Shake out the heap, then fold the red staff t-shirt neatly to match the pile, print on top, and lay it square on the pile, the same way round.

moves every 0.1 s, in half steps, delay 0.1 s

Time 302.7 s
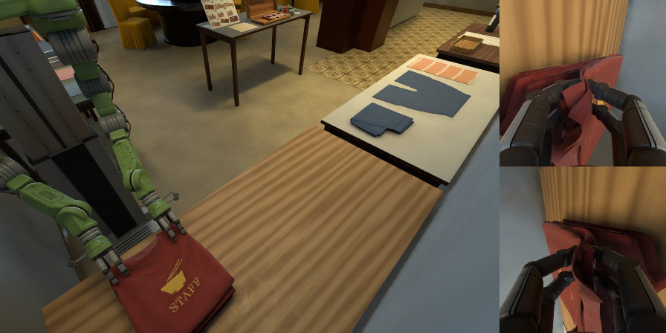C545 R391700324559556442460583539003t519491644i518509644m482511644r482493643e285649392 L430699360559556442540417461001t519509643i518492644m482490645r482509644e353647460

Ri500462473
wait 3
Rt500522487i500466477m500465477r500532479 Lt499479488i500533478m500536476r500466478
R498498501t500520490i500469481m500468481r500529483 Lt499481490i500530482m500533480r500469482
Rt500518491i500471483m500470483r500527484 L499498503t499483491i500527484m500531482r500471484
Rt500510496i500482492m500481491r500516493 Lt500490496i500516492m500519491r500482492
Rt500498501i500499500m500498500r500498501 Lt500502501i500499500m500502499r500500501
Rt500493503i500507502m500506502r500491503 Lt500507503i500491503m500494502r500507503
R498498501t500493503i500508502m500507502r500490503 Lt500508503i500490503m500493501r500508502
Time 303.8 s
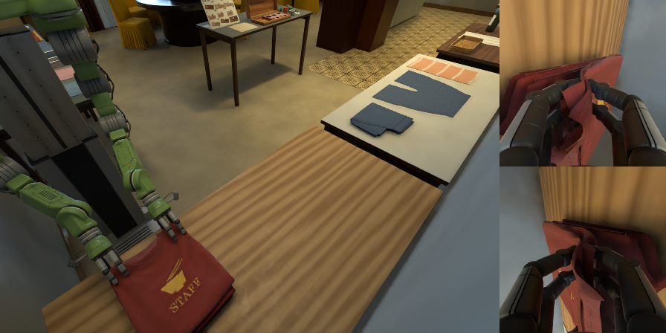C545 R391699324559556442460583539006t519488645i518510645m482511645r482491645e285649392 L430699360559556442540417461004t519511645i518491644m482488646r482510645e353647460

Rt500494501i500508501m500507501r500491502 Li500491502m500494501r500508501
Rt500496500i500506500m500505500 Lt500504500m500495500r500506500
Ri500503500m500502500r500498500 L498496501m500498500r500503500
Ri500501500 Lr500501500
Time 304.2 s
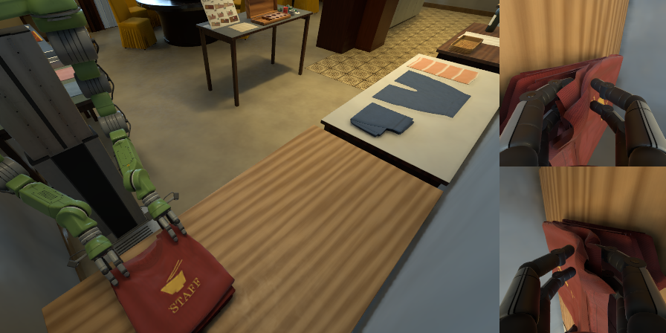C545 R391699324559556442459583539022t519481647i518519646m482519647r482481647e285649392 L430699360559556442540417461022t519519647i518481647m482481647r482519646e353647460

hold
Rt500498500i500502500m500502500r500497500 Lt500502500i500498500m500498500r500502500
R498496501
Rr500498500 Li500498500
hold
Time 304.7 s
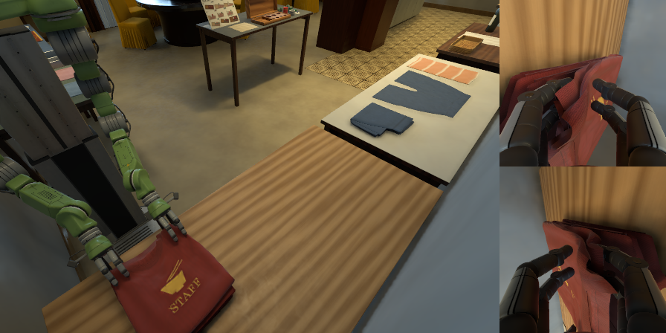C545 R391699324559556442460583539026t519479647i518521646m482521647r482479647e285649392 L430699360559556442540417461026t519521646i518479647m482479647r482521647e353647461

Rt500497500i500503500m500503500r500497500 Lt500503500i500497500m500497500r500503500
L498496501
R498498504t500496500i500504500m500504500r500496500 L497496502t500504500i500495500m500496500r500504500
R498496504t500497500i500504500m500504500r500497500 Lt500504500m500497500r500504500
R496496505t500496500i500504500m500504500r500496500 L498496504t500504500i500496500m500496500r500504500
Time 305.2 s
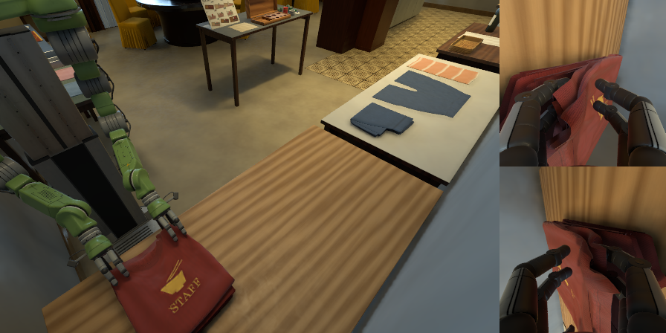C545 R390699324559556442459583539034t519475647i518525647m482525647r482475647e284649392 L429699360559556442540417461034t519525646i518475647m482475647r482525647e353647461

R495496503t500496500i500504500m500504500r500496500 L496496505t500504500i500496500m500496500r500504500
R495496503t500496500i500504500m500504500r500496500 L496496505t500504500i500496499m500496499r500504500
R498496504t500496500i500504500m500504500r500496500 L496498505t500504500i500496499m500496499r500504500
R496498505t500497500i500504500m500503500r500496500 L494498506i500496500m500497500r500504500
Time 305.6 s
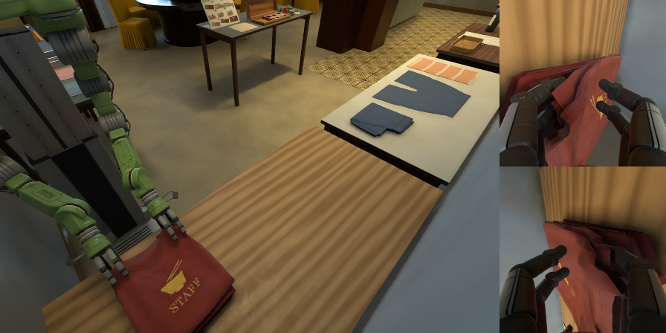C545 R390698325559556442459583539043t519470647i518529647m482530647r482471647e284649393 L429698361559556442540417461044t519530646i518471647m482470647r482529647e352647461

R491498508499500498500 L491498508499500498500
R488498512t500498500m500502500 L488496512t500501500m500498500
R486498516499500498500t500499500 L486498516497500499500t500501500
R483496518496500498500t500499500i500501500r500499500 L484498517t500501500i500499500r500501500
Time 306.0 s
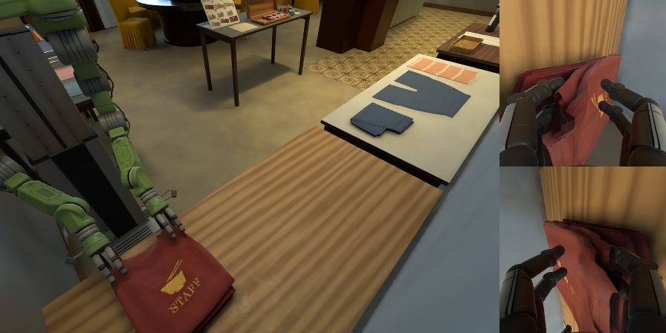C545 R388698327560556442460583539049t519467647i518532647m482532647r482468647e282649393 L427698363560555442540417461049t519532646i518468647m482467647r482532647e351647463

R481498519 L481498519498500497500t500501500
R481498519499500498500t500499500i500501500m500501500r500499500 L481498519t500501500i500499500m500499500r500501500
R483498518499500498500i500501500 L483498518499500498500i500499500r500501500
R486498516499500498500t500499500i500501500m500501500r500499500 L483496515497500499500t500501500i500499500
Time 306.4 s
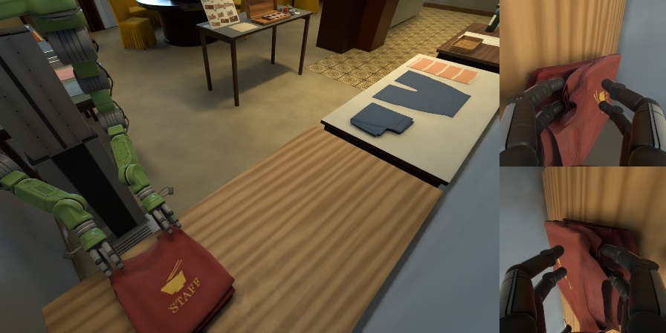C545 R384698330560554441461584537051t519467647i518533647m482533647r482467647e277649395 L423698367561554441539416463051t519533646i518467647m482466646r482533647e348647468

R487496513498500497500i500501500 L485496514r500501500
R488496512t500499500i500501500m500501500r500499500 L487498513499500498500t500501500i500499500m500499500r500501500
R488496512497500499500 L487496513498500497500r500501500
R488496512497500499500t500499500i500501500m500501500r500499500 L487494513t500501500i500499500r500501500
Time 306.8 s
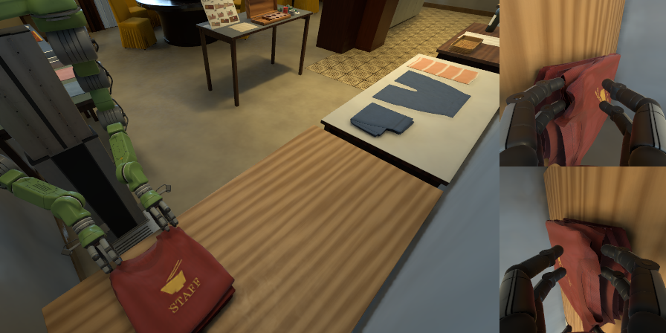C545 R382697333561552441463585536052t519466647i518534647m482534647r482466647e273648397 L420697369561553441538415464052t519534646i518466647m482466646r482534647e346646472

R490496511499500498500 L488494512499500498500i500499500m500499500r500501500
R489494509499500498500t500499500i500501500m500501500r500498500 L488494512t500501500i500499500r500501500
R491494508498500497500i500501500 L488494512498500497500i500499500m500499500r500501500
R493494507 L492494510
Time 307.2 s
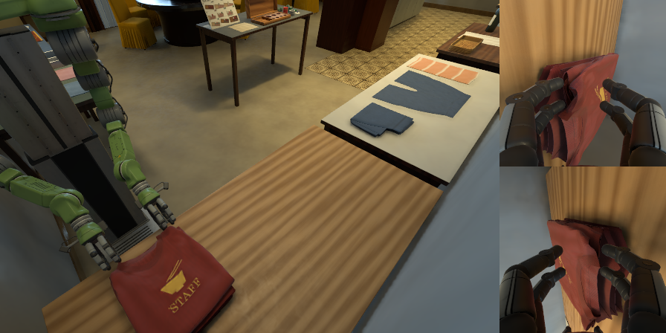C545 R379696335562551440463586535054t519465647i518535647m482534647r482465647e270648398 L418696372562551440537414464054t519535646i518465647m482465646r482535647e345646475

hold
L498500501498500501500
L498500501
hold
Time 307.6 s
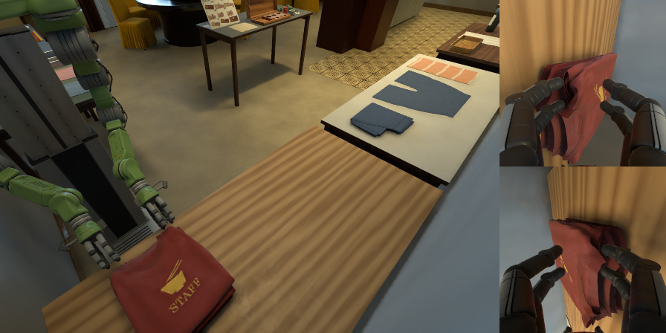C545 R379696335562550440464587535055t519465647i518535647m482535647r482464647e269648398 L417696373562550440536413465054t519535646i518465647m482465646r482535647e344646477

hold
hold
L497488499
L498478497
L499478494499500498500
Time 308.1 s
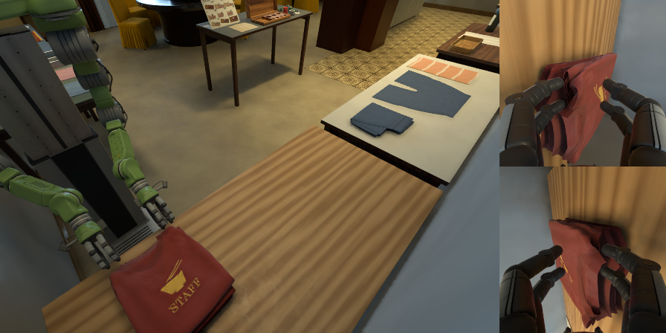C545 R379696335562550440464587535055t519465647i518535646m482535647r482464647e269648398 L417695372562550440536413465054t519535646i518465647m482465646r482535647e344646477

L499480494
L500482493499500498500
L501484490
L501488490
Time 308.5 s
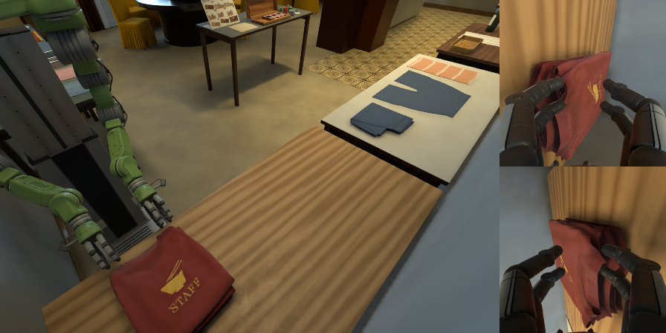C545 R379696335562550440464587535055t519465647i518535647m482535647r482464647e269648398 L417690371562549439535413466054t519535646i518465647m482465646r482535647e344645477

L503490489
L505492485
L507492481
L509492480
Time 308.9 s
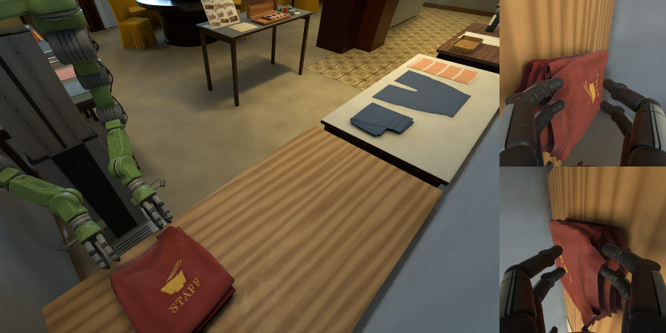C545 R379696335562550440464587535055t519465647i518535646m482535647r482464647e269648398 L418688368563549439535413466054t519535646i518465647m482465646r482535647e346645475

L508496483
L509498485
L509500485
L509504485
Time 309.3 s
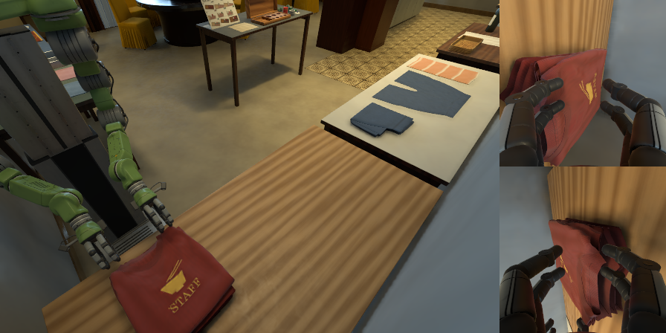C545 R379696335562550440464587535055t519465647i518535646m482535647r482464647e269648398 L420687364563549439535413466054t519535646i518465647m482465646r482535647e348646470

L510510487
L510512489503500501500
L506514491
L503516498
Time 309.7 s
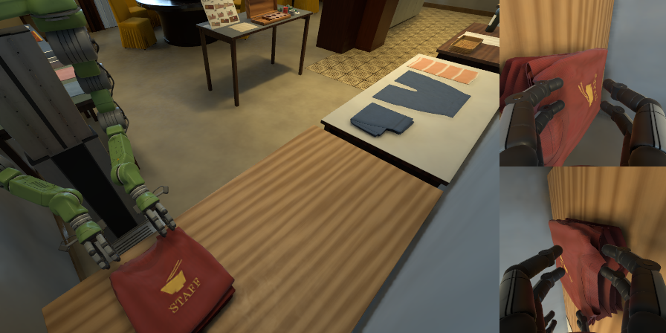C545 R379696335562550440464587535055t519465647i518535647m482535647r482464647e269648398 L423689361562549439535413466054t519535646i518465647m482465646r482535647e350646466

L502518503
L501520506
L504520507
L507512507
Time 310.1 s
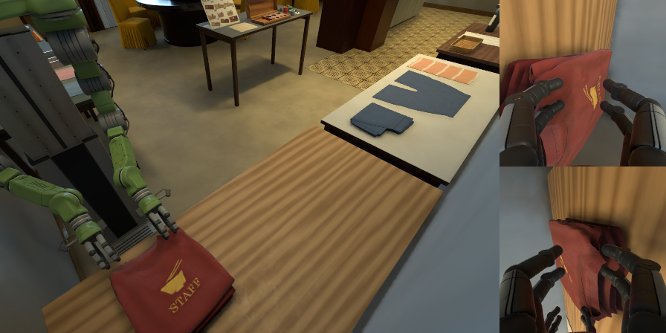C545 R379696335562550440464587535055t519465647i518535646m482535647r482464647e269648398 L424694361562550440536413465054t519535646i518465647m482465646r482535647e350647465

L508506509
L511504514
L513502518i500499500
L513502518
